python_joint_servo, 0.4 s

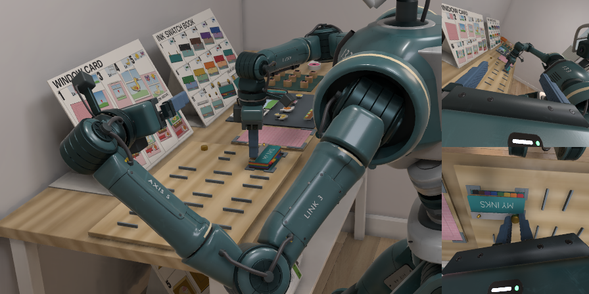R joints 77 44 -83 119 -100 92 -123, 383 -146 54, 0 0 -100, -29 96 0, 17. L joints 27 45 21 96 -48 100 -25, 390 317 311, 8 -99 -7, -94 -10 33, 110. Torso joints 330. Base. Camera -123 1216 652, 37 -85 -37, -92 -38 -5
right.servo_j([1.336, 0.766, -1.448, 2.073, -1.741, 1.611, -2.144])
right.gripper.move(0.017)
left.servo_j([0.471, 0.791, 0.371, 1.672, -0.838, 1.752, -0.439])
left.gripper.move(0.110)
torso.move(0.330)
base.move(0.000, 0.000, 0.000)

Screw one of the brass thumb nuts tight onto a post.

right.servo_j([1.314, 0.760, -1.424, 2.072, -1.754, 1.633, -1.240])
right.gripper.move(0.008)
left.servo_j([0.473, 0.792, 0.370, 1.672, -0.837, 1.752, -0.438])
